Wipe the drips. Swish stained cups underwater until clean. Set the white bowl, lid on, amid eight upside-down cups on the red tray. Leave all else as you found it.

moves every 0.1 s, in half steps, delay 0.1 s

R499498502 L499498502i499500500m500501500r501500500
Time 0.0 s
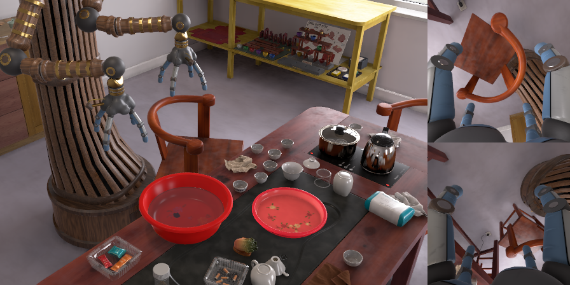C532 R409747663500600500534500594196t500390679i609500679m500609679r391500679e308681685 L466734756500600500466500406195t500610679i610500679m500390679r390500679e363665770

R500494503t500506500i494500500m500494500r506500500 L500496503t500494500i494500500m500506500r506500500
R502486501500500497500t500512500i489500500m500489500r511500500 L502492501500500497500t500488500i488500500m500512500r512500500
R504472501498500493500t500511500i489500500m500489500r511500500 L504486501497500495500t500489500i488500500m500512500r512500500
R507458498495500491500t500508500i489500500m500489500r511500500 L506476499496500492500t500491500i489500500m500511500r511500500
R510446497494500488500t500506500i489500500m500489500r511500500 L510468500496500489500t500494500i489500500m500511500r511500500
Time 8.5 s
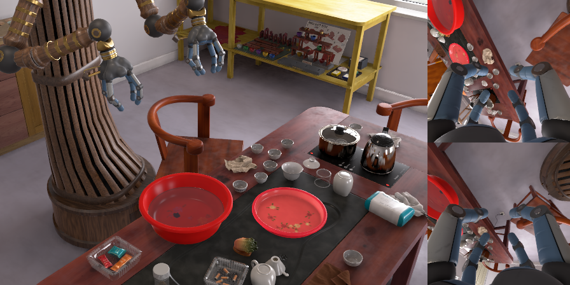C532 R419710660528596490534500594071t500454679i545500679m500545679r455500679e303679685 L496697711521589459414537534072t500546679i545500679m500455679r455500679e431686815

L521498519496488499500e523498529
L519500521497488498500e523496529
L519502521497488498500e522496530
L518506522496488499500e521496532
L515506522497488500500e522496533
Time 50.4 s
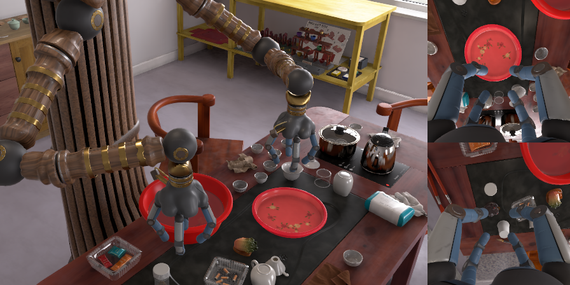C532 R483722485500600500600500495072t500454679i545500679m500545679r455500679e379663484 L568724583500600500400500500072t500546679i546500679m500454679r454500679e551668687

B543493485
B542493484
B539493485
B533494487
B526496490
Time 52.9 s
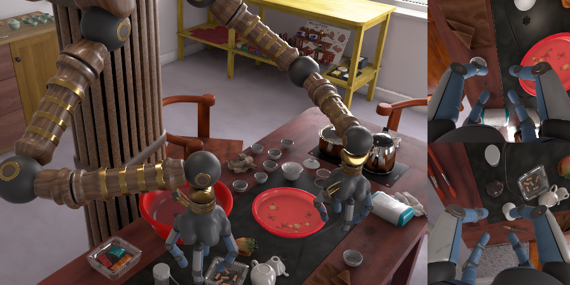C532 R495722463500600500599500488072t500454679i545500679m500545679r455500679e391663469 L602747534499600501400499505072t500546679i546500679m500454679r454500679e578666637

L536556450e479486419
L530546459498498497500
L522530472
L513518483
L505508494
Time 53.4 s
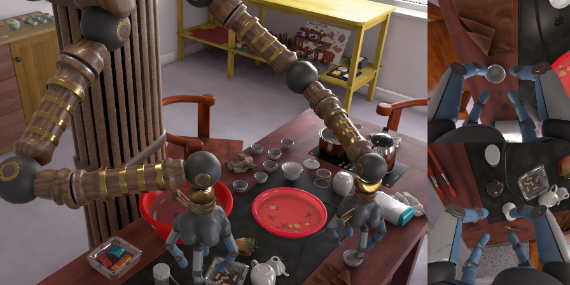C532 R495722463500600500599500488072t500454679i545500679m500545679r455500679e391663469 L610760522499600501400499503072t500546679i546500679m500454679r454500679e573663617

hold
hold
L500506500t500499500i499500500m500501501r501500500
L502514496
L502526496m500501500
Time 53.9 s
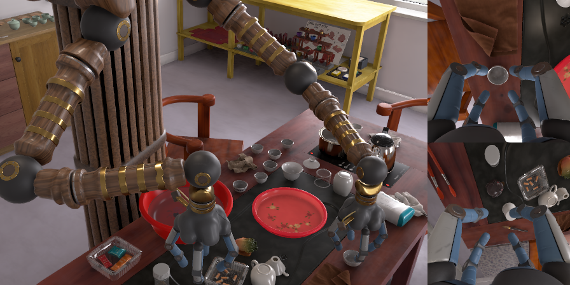C532 R495722464500600500599500488072t500454679i545500679m500545679r455500679e391663469 L611762521500600500400500503072t500545679i546500679m500454679r454500679e572663615

L502536496
L500538497
L500532500499498498500
L500522503
L498512504
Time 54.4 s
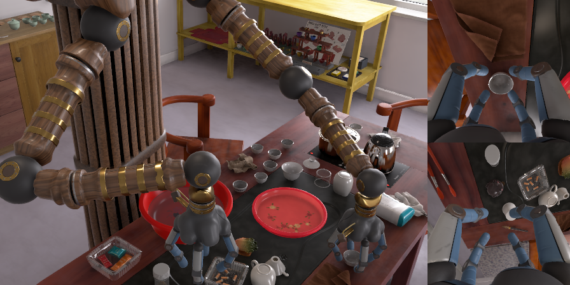C532 R495722463500600500599500488072t500454679i545500679m500545679r455500679e391663469 L612771520500600500400500503070t500545679i545500679m500455679r455500679e567663607

hold
L498498504
hold
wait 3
L498496504
hold
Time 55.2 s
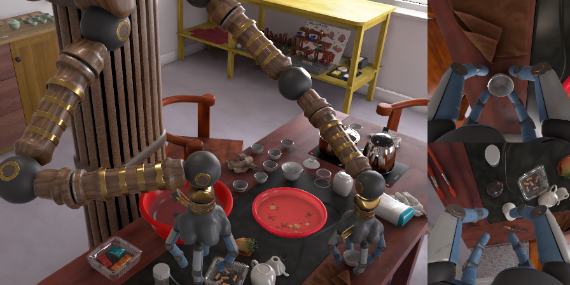C532 R495722463500600500599500488072t500454679i545500679m500545679r455500679e391663469 L612773520500600500400500503070t500545679i545500679m500455679r455500679e566664607

L498496504
hold
hold
L498496504500502500500t500496500i497500500m500503500r503500500
Lt500494500i495500500m500505500r506500500
Lt500494500i495500500
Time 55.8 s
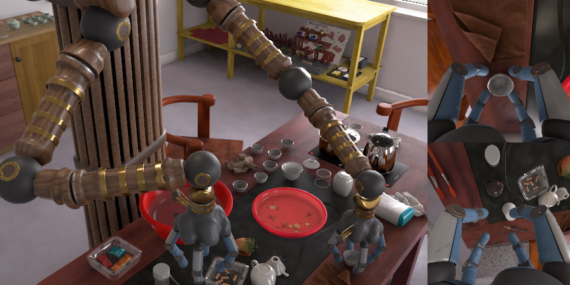C532 R495722463500600500599500488072t500454679i545500679m500545679r455500679e391663469 L612772520500600500400500503067t500543679i544500679m500456679r456500679e566664607

Lt500494500i495500500m500505500r506500500
L500498503500498500500t500494500i495500500m500505500r506500500
Lt500494500i495500500m500505500r506500500
L498496504t500494500i495500500m500505500r506500500
L496492505t500498499i498500499m500502499r503500499
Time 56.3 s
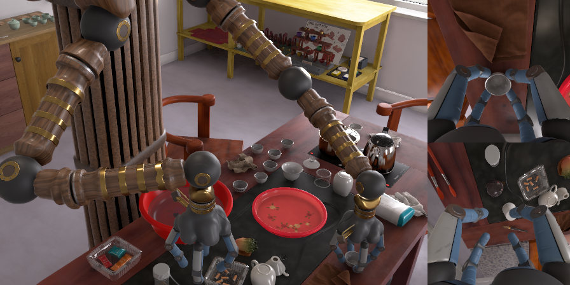C532 R495722463500600500599500488072t500454679i545500679m500545679r455500679e391663469 L612772520500600500400500503052t500534680i537500679m500463679r464500680e566664607

L498478504t500496497i493500497m500506497r507500496
L499464506t500494496i491500496m500509496r509500495
L492448513t500494498i492500497m500508497r508500497e526492533
L485438523t500495498e533496550
L475434537e530504567
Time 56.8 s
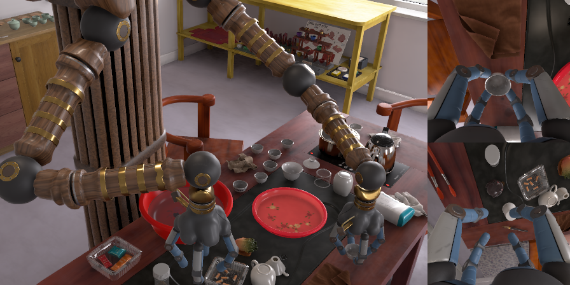C532 R495722463500600500599500488072t500454679i545500679m500545679r455500679e391663469 L611763521501600500400501503050t500533679i537500679m500463679r465500679e570664613

L463434551r508500497e526512577
L454434563e521516584
L450434568e515514580
L448436569e510512576
L450436570e507510569
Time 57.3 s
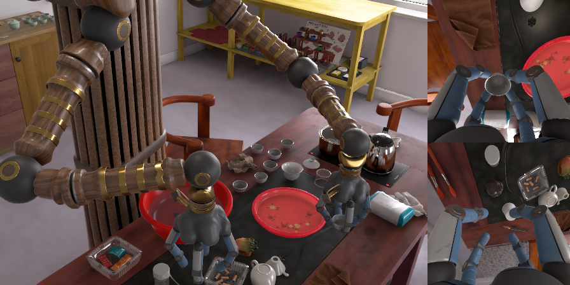C532 R495722464500600500599500488072t500454679i545500679m500545679r455500679e391663469 L600745536501600499400501503050t500533679i537500679m500463679r465500679e577667637

L451434569e505510565
L450436568e501508560
L452442564e500504552
L459448556e500502542
L470462541e501498526
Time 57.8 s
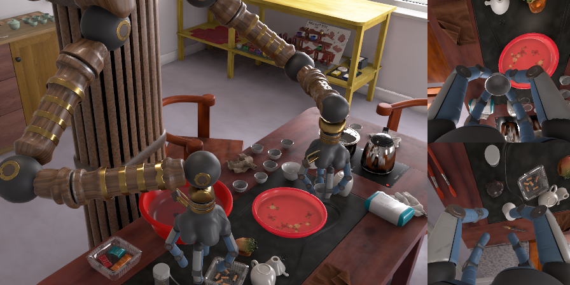C532 R495722464500600500599500488072t500454679i545500679m500545679r455500679e391663469 L587728553501600499400501503050t500533679i537500679m500463679r465500679e578671657

L481476526e510486515
L490490514e513484505
hold
L500498503
hold
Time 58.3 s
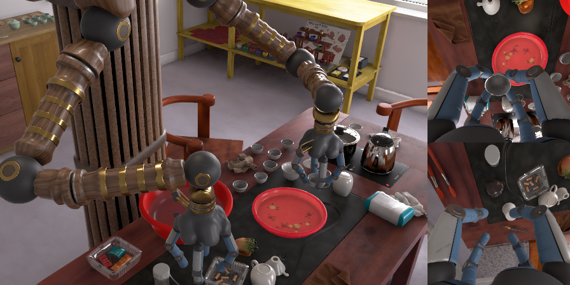C532 R495722463500600500599500488072t500454679i545500679m500545679r455500679e391663469 L583724558500600500400500503050t500533679i537500679m500463679r465500679e579669662

B499500500
B491501503
B478504509
B463506516
B451507520
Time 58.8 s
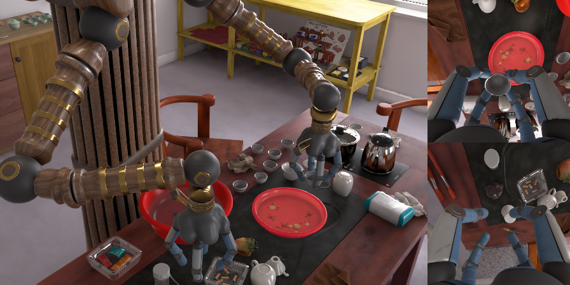C532 R494723468500600500599500490072t500454679i545500679m500545679r455500679e389663471 L581725564500600501400500501050t500533679i537500679m500463679r465500679e576669666

B445508521
B447508521
B454507519
B466505514
B481503508
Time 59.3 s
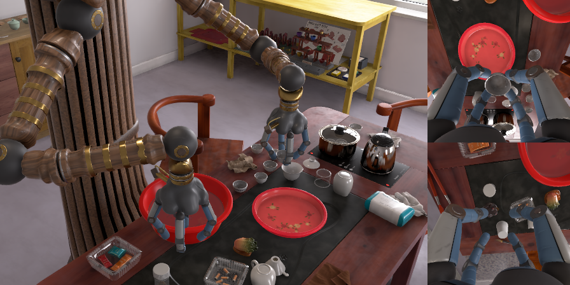C532 R481722490500600499600499497072t500454679i545500679m500545679r455500679e379663484 L560724593501600500400501493050t500533679i537500679m500463679r465500679e550669693

hold
hold
hold
hold
hold
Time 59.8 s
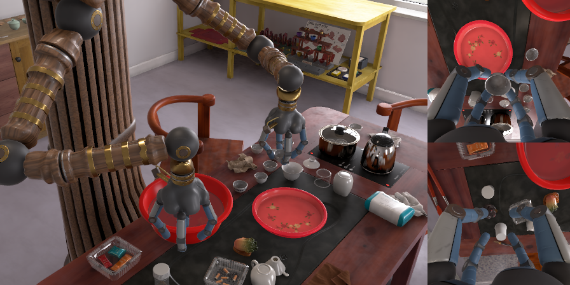C532 R482723491500600500600500498072t500454679i545500679m500545679r455500679e378663486 L560725594500600500400500492050t500533679i537500679m500463679r465500679e545669697

hold
hold
hold
hold
hold
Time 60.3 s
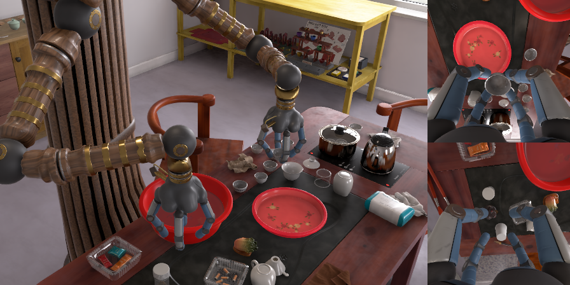C532 R481722492500600500600500498072t500454679i545500679m500545679r455500679e377663486 L559724595500600500400500492050t500533679i537500679m500463679r465500679e545669697

R501498506503500498500 L488500500498500497500
R501496511507500496500 L473502497496500493500
R505498513515500494500 L453508490496502489500
R511500519522500490500 L436512481493502483500
R515500522527500487500 L421516474490502478500e479526491
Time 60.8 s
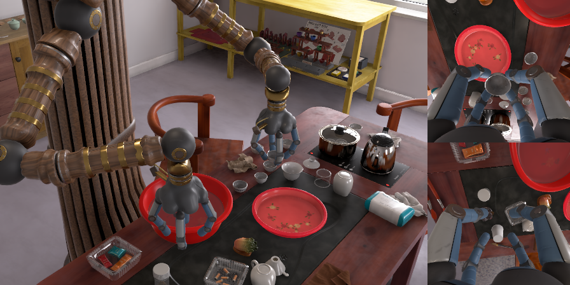C532 R483722494504600508600497498072t500454679i545500679m500545679r455500679e376665488 L553726592507600497400507493050t500533679i537500679m500463679r465500679e543671697

R517500525532500487500 L411518470489502476500e480526486
R518500527533500486500 L407520470490504474500
R519502529531500485500 L405520471491504475500
R519502529531502485500 L404520469492504482500
R519502529533502486500 L407520470495506487500e478522450
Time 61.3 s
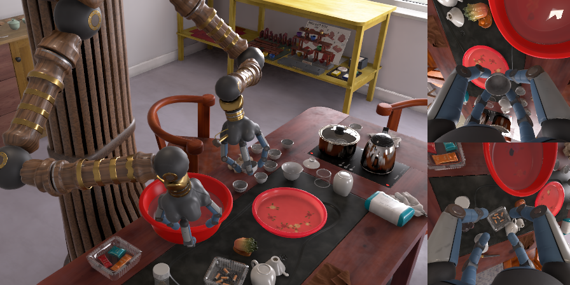C532 R488723501516592536599484495072t500454679i545500679m500545679r455500679e375673494 L529731583529595488404528494050t500533679i537500679m500463679r465500679e537679693

R518500527533500486500 L409520469501506497500e481518442
R519502526532500484500 L410520468505506509500e474522439
R519504529532500484500 L410518468508506518500e467526438
R518502527531500485500 L410518468511504524500e464524437
R518502527532500487500 L410518468510502526500e463522438
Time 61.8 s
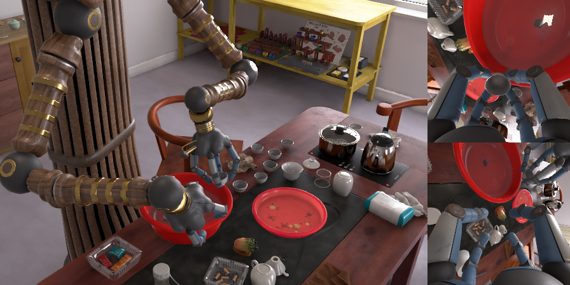C532 R494723509528573562596473488072t500454679i545500679m500545679r455500679e377682503 L504737574523597490403523500050t500533679i537500679m500463679r465500679e529686677

R517504530532500487500 L413518469509502525500
R516504528529500486500 L421516471508504523500
R513500523524502489500 L433514476506504519500
R510500517517502493500 L454510485505502513500
R507500512511500496500 L470504492503500510500
